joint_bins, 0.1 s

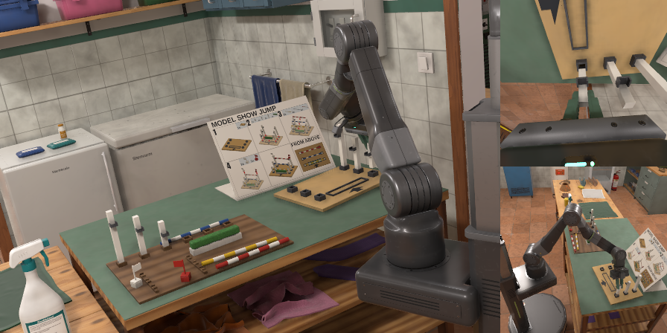R joints 38 44 78 -30 51 83, 441 -486 123, -10 -41 -91, 97 -25 0, 15. Torso joints 470. Base. Camera -603 1297 763, 64 -71 -30, -77 -62 -16

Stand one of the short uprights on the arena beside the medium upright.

128 129 129 128 127 129 0 128 128 128 128
